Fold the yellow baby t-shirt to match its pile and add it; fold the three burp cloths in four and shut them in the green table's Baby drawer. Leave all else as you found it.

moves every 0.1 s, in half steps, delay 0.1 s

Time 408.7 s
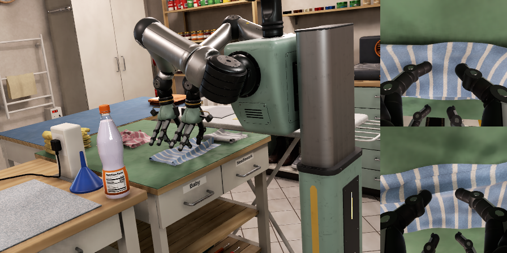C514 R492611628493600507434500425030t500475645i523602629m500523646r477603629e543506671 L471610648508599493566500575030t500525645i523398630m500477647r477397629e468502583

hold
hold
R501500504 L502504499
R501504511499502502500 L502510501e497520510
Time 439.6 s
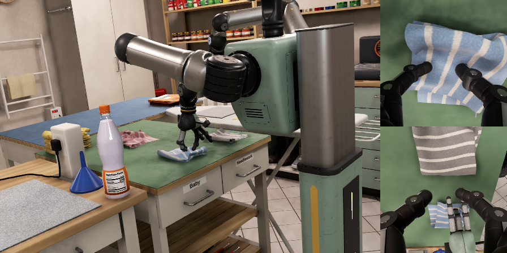C514 R521577678493599493575500434030t500476645i523603629m500523647r477602629e600495687 L485616631492599506434500425030t500525645i523398629m500477646r477398629e453513572

L487498509
L487498509
L489498509
L490498507
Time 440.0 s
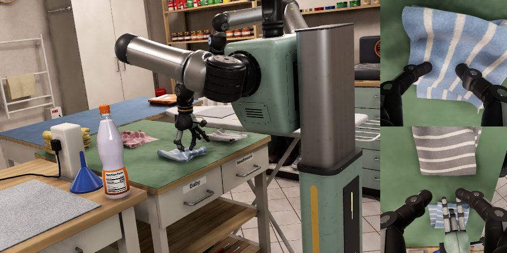C514 R521577678493599493575500434030t500476645i523603629m500523647r477602629e600495687 L483616633492599506434500425030t500525645i523398629m500477646r477398629e453513573

L490500507
L492498506
L495498503
hold
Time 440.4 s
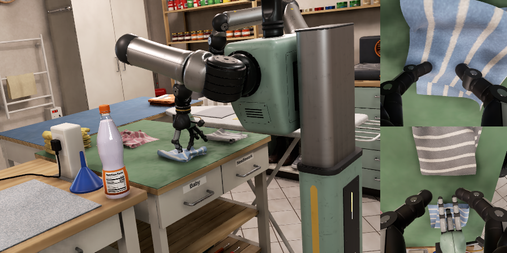C514 R521577678493599493575500434030t500476645i523603629m500523647r477602629e600495687 L481616635492599506434500425030t500525645i523398629m500477646r477398629e453513573

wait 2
L499500498
L496502499502502499500
L496502501
L494502500
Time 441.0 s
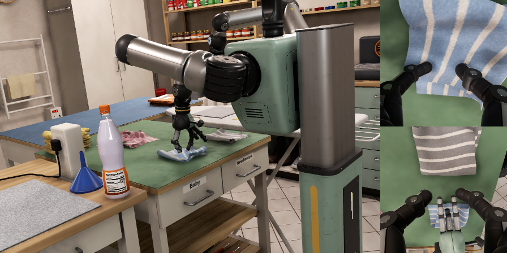C514 R521577678493599493575500434030t500476645i523603629m500523647r477602629e600495687 L480616635493599507433500426030t500525645i523398629m500477646r477398629e453514572

L495500503
L495498503
L495498503
L495498503
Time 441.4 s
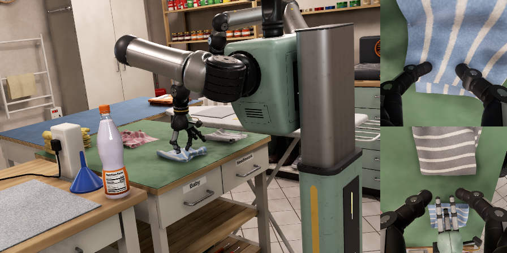C514 R521577678493599493575500434030t500476645i523603629m500523647r477602629e600495687 L479617636493599507433501426030t500525645i523398629m500477646r477398629e453514572

L495500503
L495500503
L493498502
L493498502
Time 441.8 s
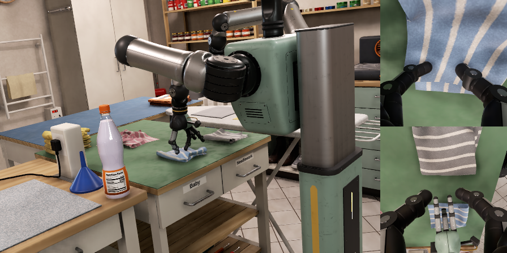C514 R521577678493599493575500434030t500476645i523603629m500523647r477602629e600495687 L478617638493599507433501426030t500525645i523398629m500477646r477398629e453514573

L495498503
L495498503
L493498502
L495500503
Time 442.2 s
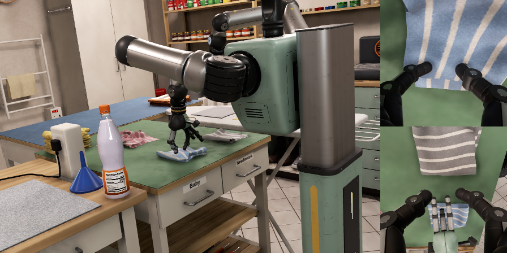C514 R521577678493599493575500434030t500476645i523603629m500523647r477602629e600495687 L476617639493599507433501426030t500525645i523398629m500477646r477398629e453515573

L496500501
L498498499
L498498499
hold
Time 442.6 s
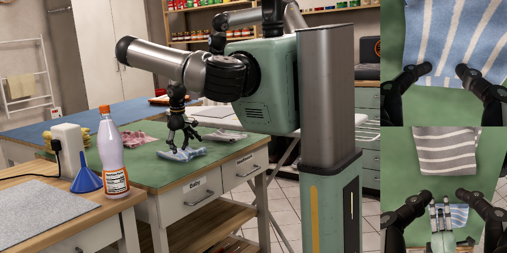C514 R521577678493599493575500434030t500476645i523603629m500523647r477602629e600495687 L475617640493599507433501426030t500525645i523398629m500477646r477398629e453515573

hold
hold
L498498499
L495498503e507496506
L492498506499498502500
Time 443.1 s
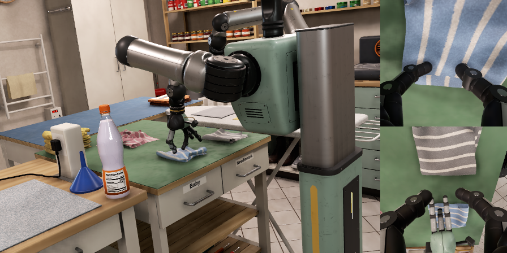C514 R521577678493599493575500434030t500476645i523603629m500523647r477602629e600495687 L475617640493599507433501426030t500525645i523398629m500477646r477398629e453514574

L490496505
L493494502
L494492500
L496490499
